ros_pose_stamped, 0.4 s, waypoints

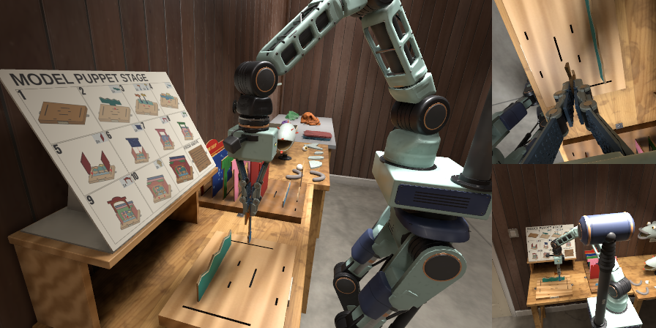R 430 329 156, 0 -1 -100, 100 -1 0, 3. Base. Camera 302 857 448, 25 -91 -33, -96 -27 3
pose: {position: {x: 0.4301, y: 0.3292, z: 0.1555}, orientation: {x: 0.709, y: 0.705, z: -0.001, w: 0.002}}
gripper: {position: 0.0033}
base: {forward: 0.0000, left: 0.0000, turn_left: 0.000}

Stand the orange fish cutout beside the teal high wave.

pose: {position: {x: 0.4553, y: 0.4121, z: 0.1320}, orientation: {x: 0.709, y: 0.705, z: -0.001, w: 0.002}}
gripper: {position: 0.0000}
